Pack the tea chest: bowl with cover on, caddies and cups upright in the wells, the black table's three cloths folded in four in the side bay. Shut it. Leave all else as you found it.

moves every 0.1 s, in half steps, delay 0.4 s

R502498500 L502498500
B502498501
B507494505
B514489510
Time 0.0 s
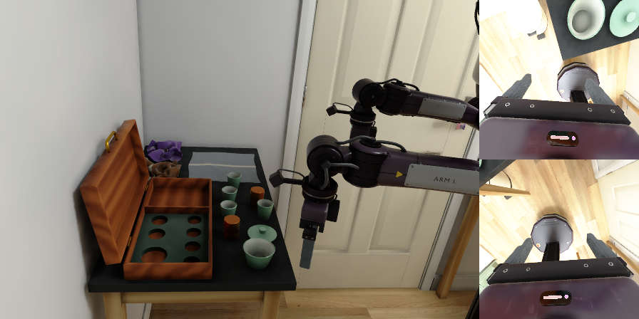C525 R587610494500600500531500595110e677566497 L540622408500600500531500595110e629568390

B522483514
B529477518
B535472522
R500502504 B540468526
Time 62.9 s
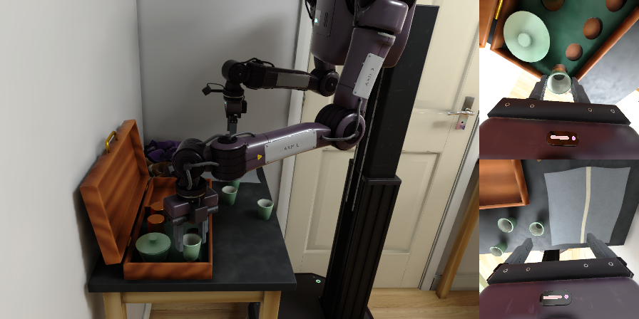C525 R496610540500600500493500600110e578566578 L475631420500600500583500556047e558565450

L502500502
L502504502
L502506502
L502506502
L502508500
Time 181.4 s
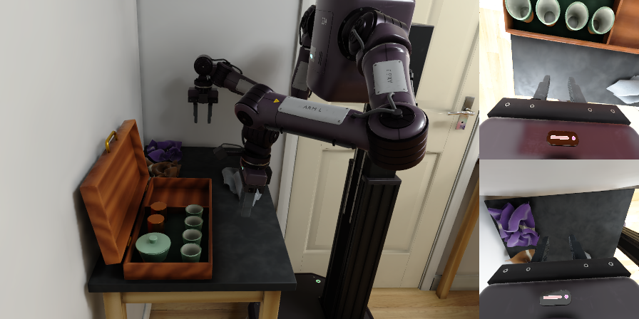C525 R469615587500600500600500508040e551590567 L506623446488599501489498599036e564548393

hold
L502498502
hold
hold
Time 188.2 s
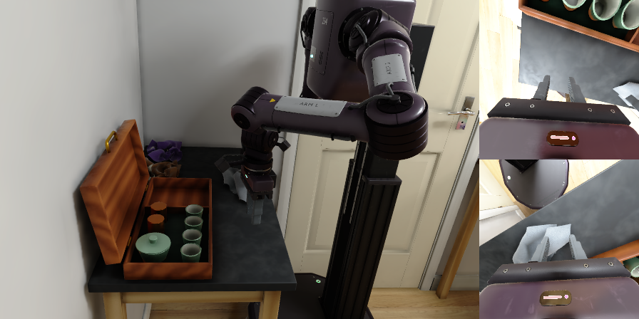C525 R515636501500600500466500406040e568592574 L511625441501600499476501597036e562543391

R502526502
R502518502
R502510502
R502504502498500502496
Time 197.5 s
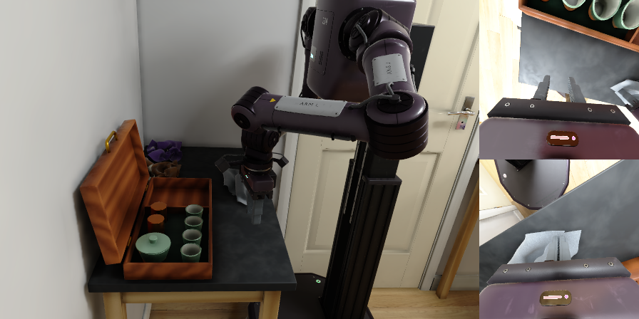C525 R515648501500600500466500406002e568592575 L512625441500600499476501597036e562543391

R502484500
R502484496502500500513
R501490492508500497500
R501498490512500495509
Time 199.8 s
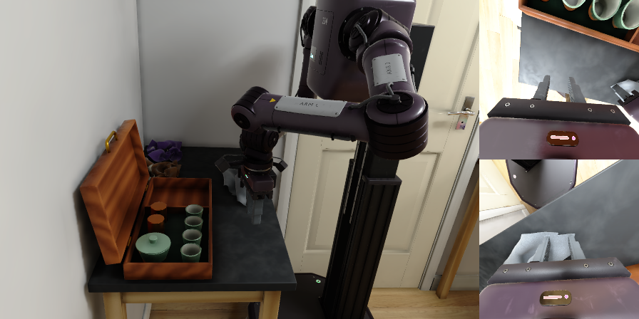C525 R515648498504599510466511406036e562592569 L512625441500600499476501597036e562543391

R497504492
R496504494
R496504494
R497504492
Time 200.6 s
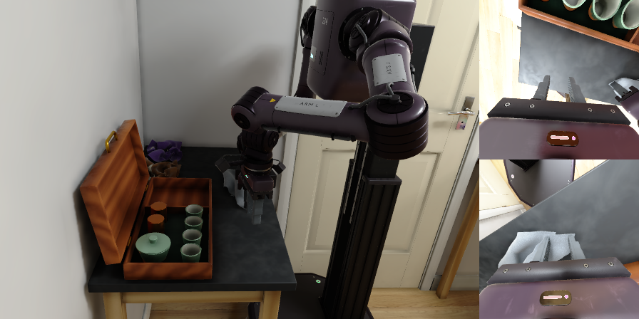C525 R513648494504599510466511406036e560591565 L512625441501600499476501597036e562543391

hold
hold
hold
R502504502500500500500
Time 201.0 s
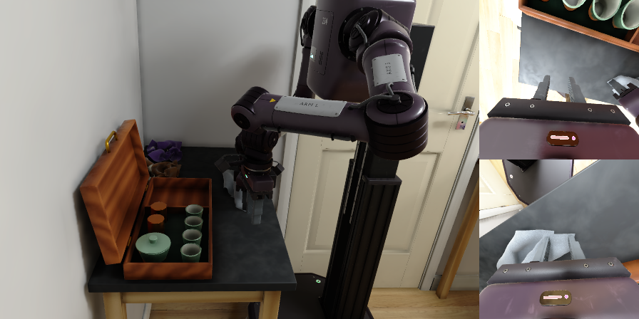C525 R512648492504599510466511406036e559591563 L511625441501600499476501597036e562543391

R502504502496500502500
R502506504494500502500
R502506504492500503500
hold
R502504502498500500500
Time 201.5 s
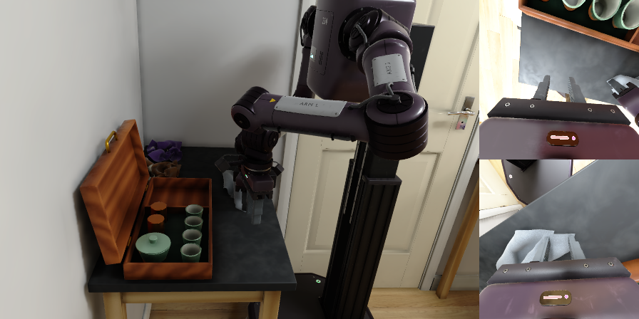C525 R512648492503599510466510406036e558591562 L511625441501600499476501597036e562543391

hold
hold
R502504504500500500493
R502506504
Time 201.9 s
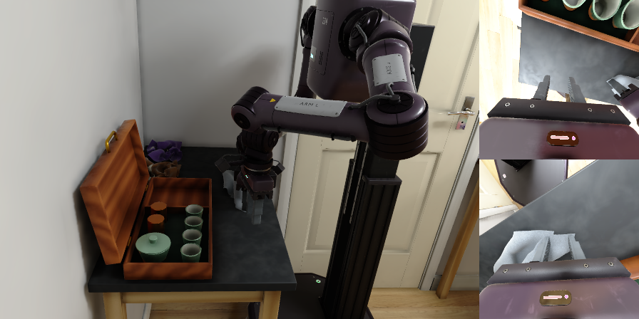C525 R512648492502600505466505406036e560591565 L512625441501600499476501597036e562543391

hold
R502506504500502500504
hold
R502506504502500500500
R502506504502500500493
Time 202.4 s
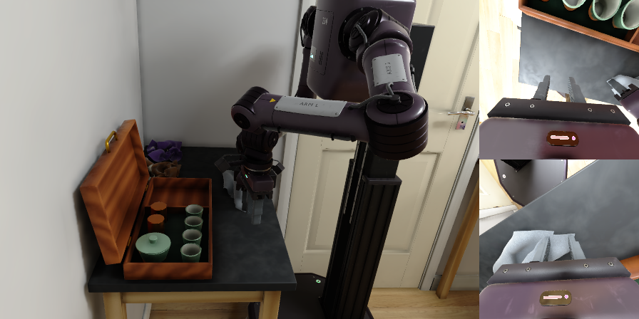C525 R512648492502600504467505406036e561591565 L511625441500600499476501597036e562543391

hold
hold
R502508504500500500504
R504506504
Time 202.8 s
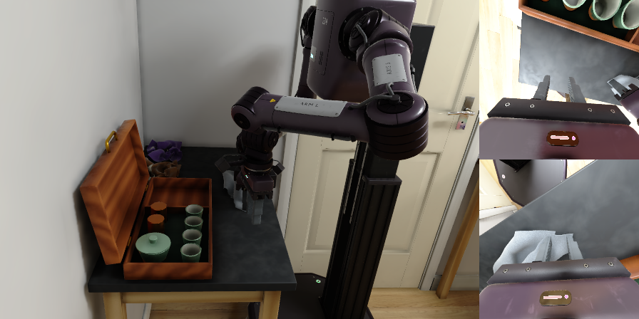C525 R512648491501600504466505406030e561591565 L512625441501600499476501597036e562543391

hold
R502506504502500498494
hold
R504508504500500500500
hold
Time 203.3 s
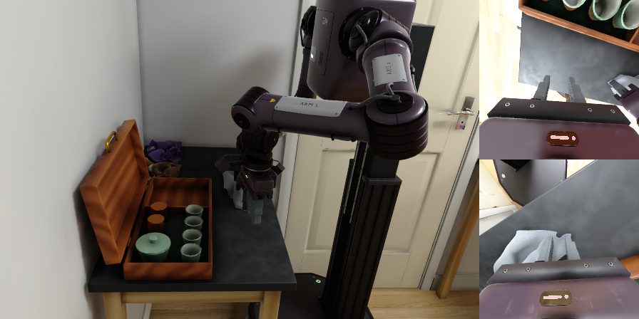C525 R512648491501600504466504406023e561591565 L512625441501600499476501597036e562543391

R504506504
hold
R502506504500500500494
hold
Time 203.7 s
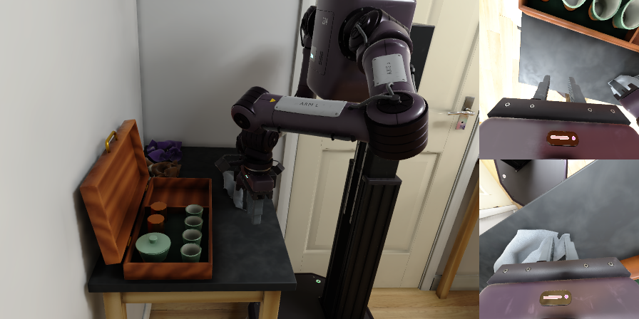C525 R512648491502600504466505406018e560591565 L512625441500600499476501597036e562543391

hold
hold
R502506504500502498494
R502506504500502498494
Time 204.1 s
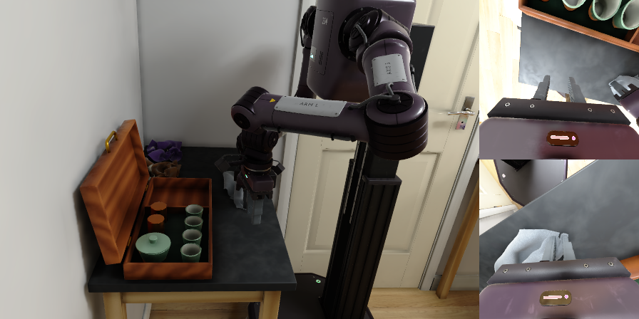C525 R512648492501600505466505406012e560591565 L512625441500600499476501597036e562543391

R502508502500500500500
hold
R502506504
hold
hold
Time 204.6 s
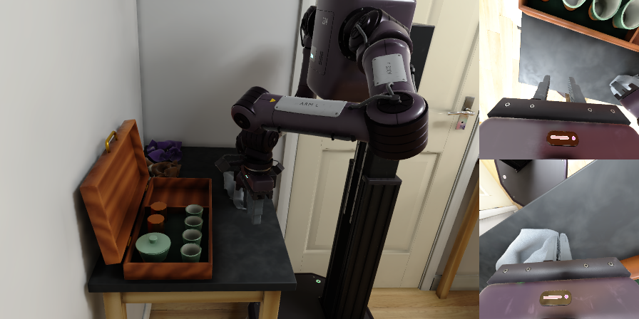C525 R512648492502600505466505406004e561591565 L512625441501600499476501597036e562543391

hold
hold
R502504502
hold
R502506504500500500495
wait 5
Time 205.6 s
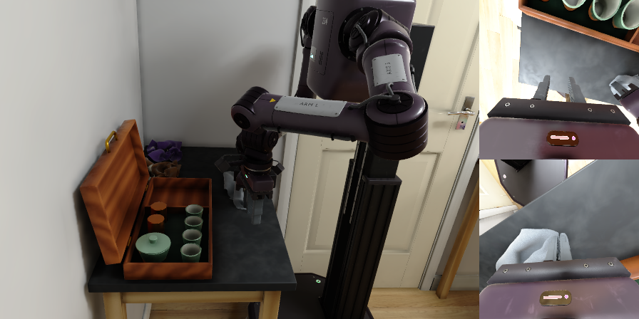C525 R512648492502600505466505406004e560591565 L511625441501600499476501597036e562543391

R502504502
hold
R502506502
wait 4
R500496502498502502500
R498492504494504504500
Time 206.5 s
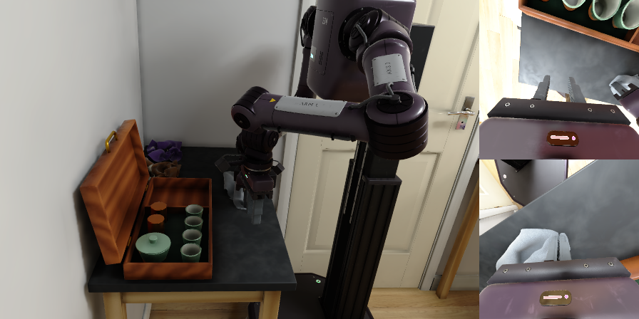C525 R512648492502600505466505406002e560591565 L511625441500600499476501597036e562543391

R496482504490508505500
R494470506487512507500
R489466511487516507500
R487468517487518507500
R487472519490524505500
R486478523492530503500
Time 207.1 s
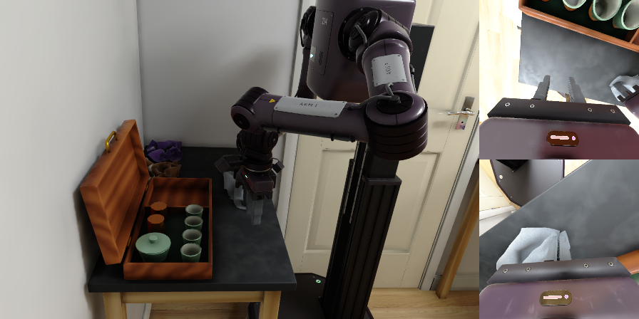C525 R511646492500600501463501407002e562592567 L511625440501600500476501597036e562543391

R486480525492532503500
R486480529492534503500
R486480531492534501500
R486480531492532501500
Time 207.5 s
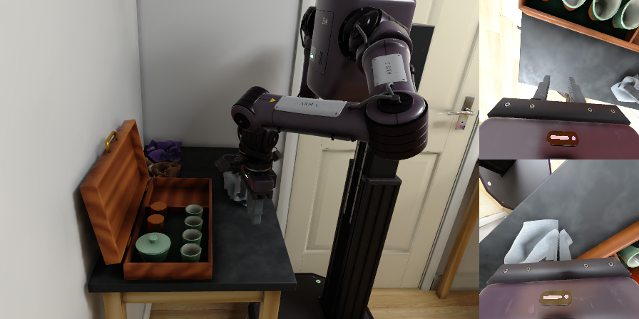C525 R508639495494600492450490414002e565592571 L511625441500600499476501597036e562543391

R484480531492532503500
R486482531494534504500
R484482533494534504500
R484482533492532503500
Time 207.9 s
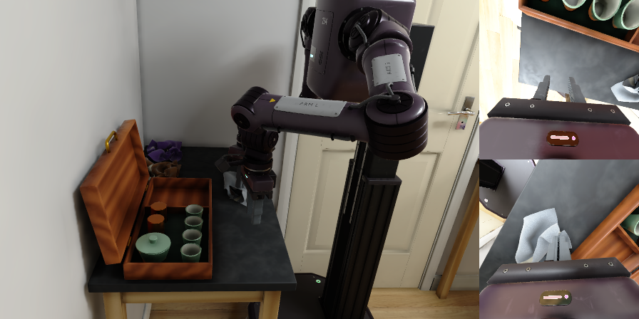C525 R504635500490599488430484430002e568592576 L511625441501600500476501597036e562543391

R486484533492532501500
R490486533492532501500
R490488533492532501500
R492490534492532501500
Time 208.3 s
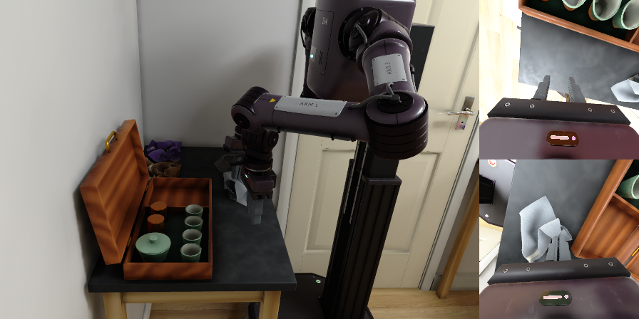C525 R501631507484598486415479451002e570592580 L511625441501600500476501597036e562543391

R492490534490534499500
R494492534490534499500
R494494534490532499500
R494496536492532499500
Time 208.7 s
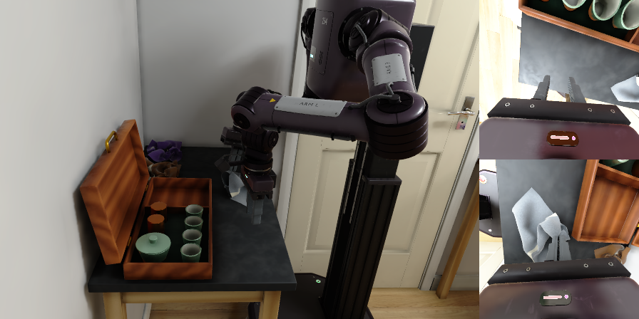C525 R498628514480597484406476474002e574591583 L511625441501600500476501597036e562543391

R494494536492532499500
R493494538492532499500
R492494536490534499500
R494494534490534499500
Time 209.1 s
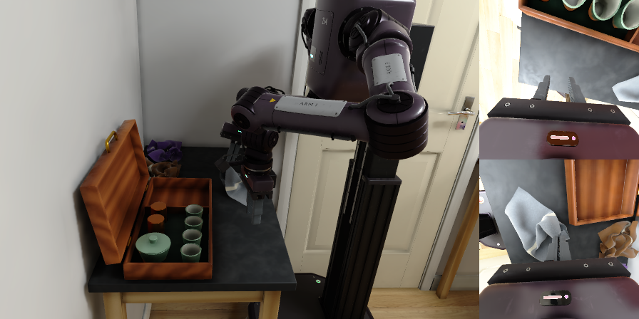C525 R495626521476595482403475500002e579590585 L511625441501600499476501597036e562543391

R494494536492532499500
R494494536492532499500
R494496534492530499500
R494496530492526501500
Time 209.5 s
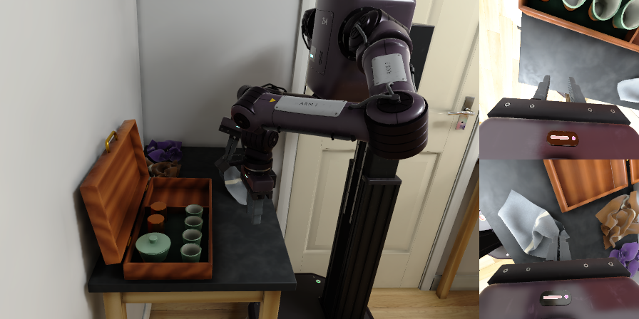C525 R494625529472594482406477526002e584589584 L511625441501600499476501597036e562543391

R497496522494520500500
R499496514496512500500
hold
R502500504500502500500
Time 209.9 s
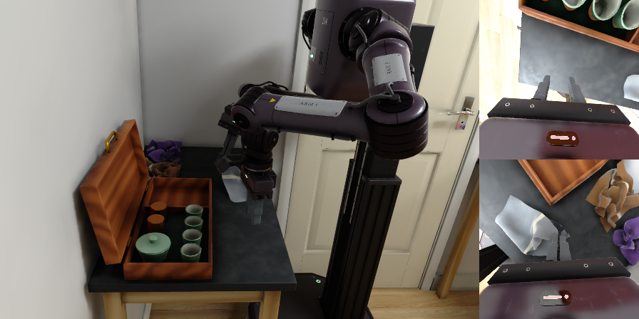C525 R492624535469594483414480547002e589588582 L511625441501600499476501597036e562543391

hold
hold
hold
L497500508502500502500
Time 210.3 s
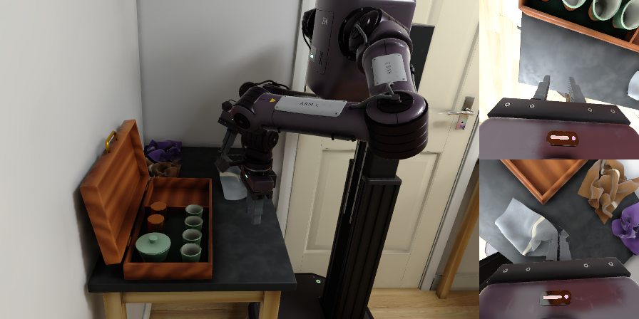C525 R491624539467593484421482558002e591587580 L511625441501600499476501597036e562543391

L484504523503504508500
L469510542505510514500
L454512563509514521500
L440512582510518527500e488546525
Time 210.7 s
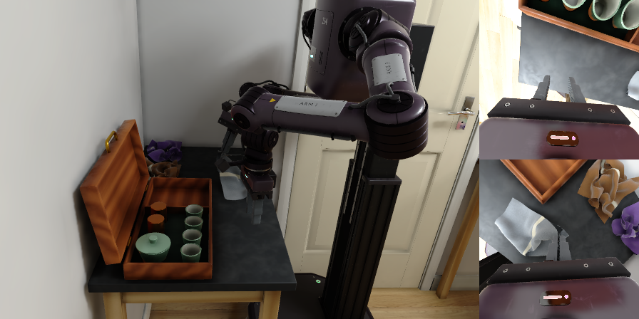C525 R491624539467593484421482558002e590588581 L511625441500600500476500597036e562543391

L431508596510518533500e492558534
L425500605510516537500e493564540
L422492609507512539500e495570548
L425484605505504538500e500574556
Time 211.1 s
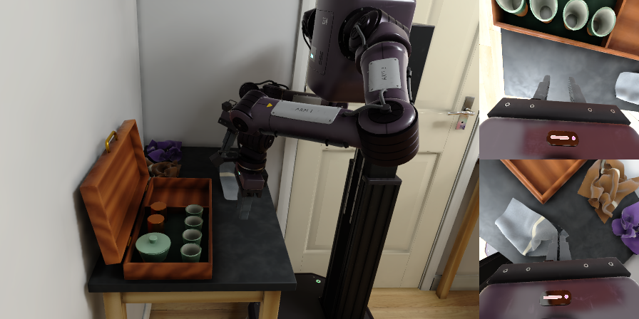C525 R491624539467593484421482558002e590588581 L503627451488599506484493599036e560547393

L431478596502498534500e506574565
L442476582496492528500e511572575
L460478565493486520500e519568581
L481484549491480507500e524562586
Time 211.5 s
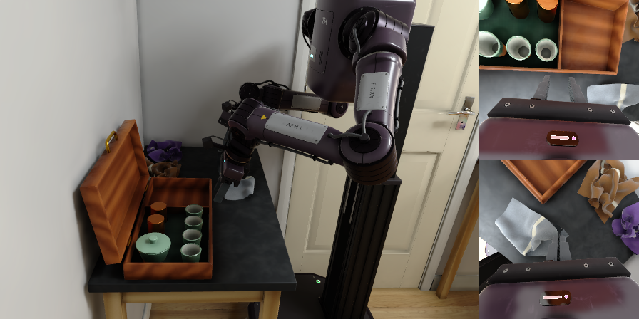C525 R491624539467593484421482558002e591587581 L486627474464592514498484599036e558561402

L500490536490478493500e522556588
L520500529491480483500e522544588
L536508527494482474500e527536582
L551512523496484468500e527528580
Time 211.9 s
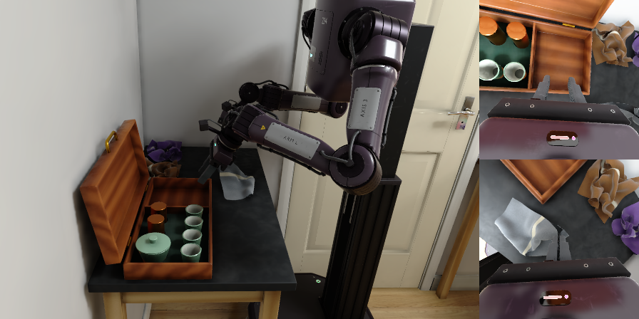C525 R491624539467593484421482558002e590588581 L475623490448585508493487599036e560578418

L560512526500488466500e523520574
L560508526502492466500e522514564
L558508526504494468500e520508555
L547504521506496474500e515504545
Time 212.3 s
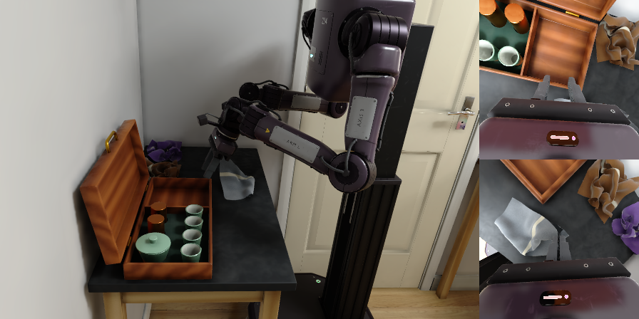C525 R491624539467593484421482558002e590588581 L480624497462592496478495597036e567588438

L533500516505498480500e510502533
L521500509503500488500e505502518
L510500505
hold
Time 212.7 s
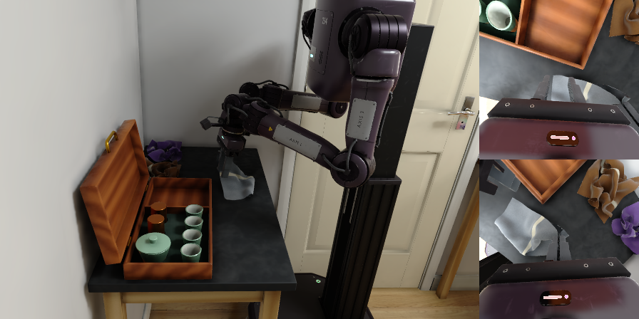C525 R491624539467593484421482558002e590588581 L492626502486599497471498596036e572592452

hold
hold
hold
L502498498
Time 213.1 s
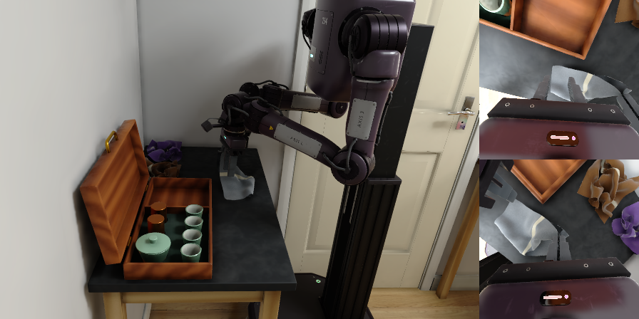C525 R491624539467593484421482558002e590588581 L495626504493600499471499596036e573592457

L502498496
L502500496
hold
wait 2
L502502500
